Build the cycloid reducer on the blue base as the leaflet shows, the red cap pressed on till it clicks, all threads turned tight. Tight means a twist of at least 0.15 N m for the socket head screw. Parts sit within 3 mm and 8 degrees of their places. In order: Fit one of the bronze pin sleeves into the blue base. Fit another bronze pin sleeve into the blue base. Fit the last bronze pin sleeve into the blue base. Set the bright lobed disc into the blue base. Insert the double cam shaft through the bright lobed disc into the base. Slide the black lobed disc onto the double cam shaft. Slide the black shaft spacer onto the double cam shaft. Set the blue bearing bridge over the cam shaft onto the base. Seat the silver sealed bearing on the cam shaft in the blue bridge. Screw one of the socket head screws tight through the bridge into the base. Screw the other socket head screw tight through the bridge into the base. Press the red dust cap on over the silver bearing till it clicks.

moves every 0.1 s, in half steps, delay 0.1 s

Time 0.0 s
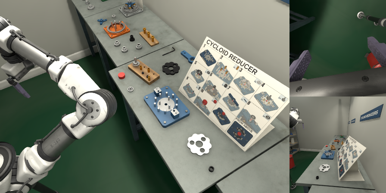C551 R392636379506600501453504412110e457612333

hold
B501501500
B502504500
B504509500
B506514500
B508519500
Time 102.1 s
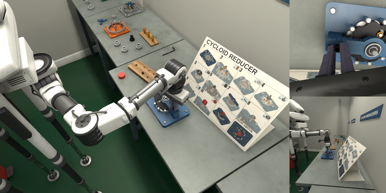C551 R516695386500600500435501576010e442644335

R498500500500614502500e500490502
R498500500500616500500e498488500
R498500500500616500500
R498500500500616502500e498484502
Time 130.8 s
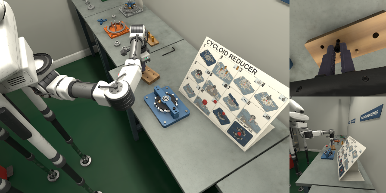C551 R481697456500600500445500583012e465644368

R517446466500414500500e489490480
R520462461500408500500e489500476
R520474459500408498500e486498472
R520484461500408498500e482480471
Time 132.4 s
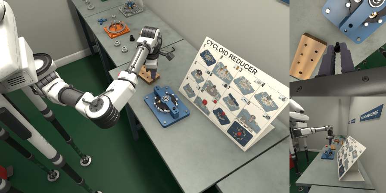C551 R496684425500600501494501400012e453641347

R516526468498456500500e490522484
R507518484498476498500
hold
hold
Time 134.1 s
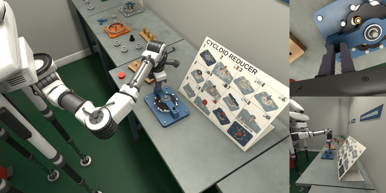C551 R500694417500600500529500404012e451650343

hold
hold
R500502498500542500500e498490498
R500502498500584500500
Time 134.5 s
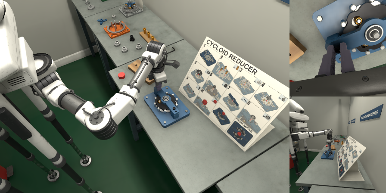C551 R500695417500600500529500404011e451650343

R500504498500608500500e498488498
R500504498500610502500
R500502498500610502500e498484500
R500502500500610500500
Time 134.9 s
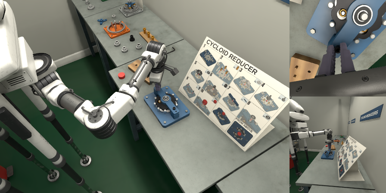C551 R500695417500600500465500406011e450648343

R500502500500612500500e498484500
R500502500500610500500
R500502500500610500500e498484500
R500502500500610500500
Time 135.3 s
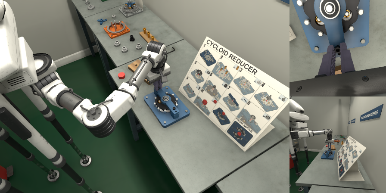C551 R500695417500600500410500457011e450645343

R500502500500610500500e496482499
R500502500500608500500
R500502500500608500500e499480504
R502502500500610500500
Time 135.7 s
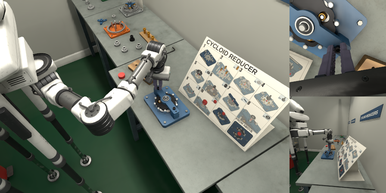C551 R500695417500600499405500532011e449642343

R502502500500610500500e496480501
R502502500500610500500
R502502500500610500500e497478503
R502502500500610500500
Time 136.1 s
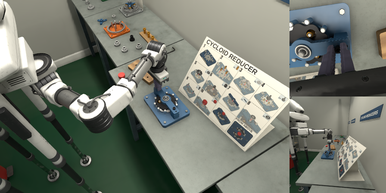C551 R499695417499600499454500589011e449638343

R502502500500610500500e494476501
R502502500500610500500
R502502500500608498500e495474503
R502502500500608498500
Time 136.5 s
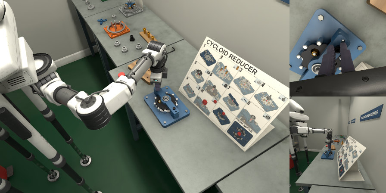C551 R499695417499600500528501596011e448634344

R502502500500610500500e493470506
R502502498500610500500
R502502498500610500500
R502502498500602498510e493474506
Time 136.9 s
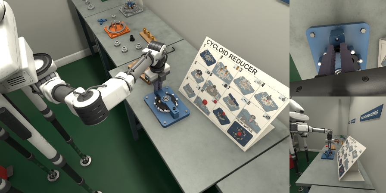C551 R500695417499600500587501550011e447628345

R502502498500566498508
R502502498500528500500
hold
hold
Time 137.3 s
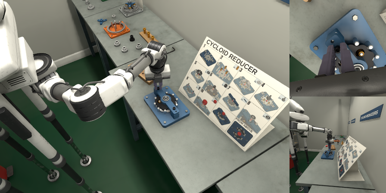C551 R500695417499600501600501503015e446625346

hold
R500500500498492500500
R500500500498454500500
R500500500500414500500e505520495
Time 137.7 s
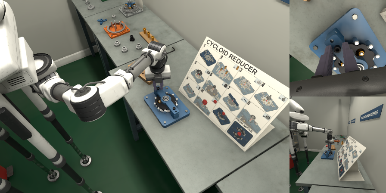C551 R500695417499600500600501505019e446625346

R500500500502390500500
R500500500500386500500e505526493
R500500500500384500500
R500500500500384500500e505524497
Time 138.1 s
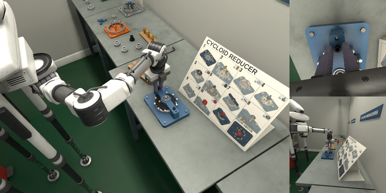C551 R500695417499600500575501566019e447630344

R500500500500386500500
R500500500500386500500e506522499
R500500500500384500500
R500500500500384500500e504516499
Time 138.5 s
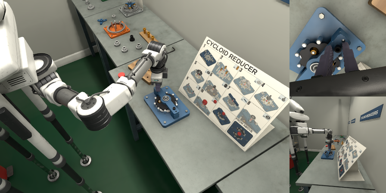C551 R500695417499600500504500600019e448636344

R500500500500386500500
R500500500498386500500
R500500500500384500500e504520499
R500498500500384500500
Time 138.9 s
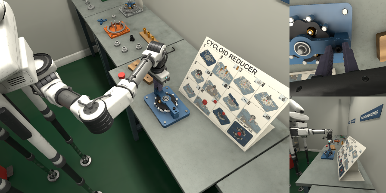C551 R500695417499600499431500572019e449640343

R500500500500386500500e502516498
R500500500500386500500
R500500500500384500500e502512500
R500500500500384500500
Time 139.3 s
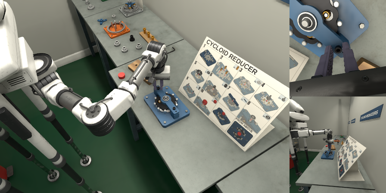C551 R500695417500600499400500500019e450644343

R500500500500384500500e502514500
R500500500500386500500
R500500500500386500500e502510502
R500500500500384500500
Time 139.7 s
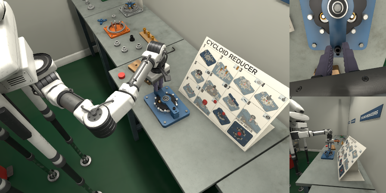C551 R500695417500600500431500428019e450647343

R500498500500384500500e502510502
R500500500500386500481
R500500502500386500500e502510502
R500500502500392500500
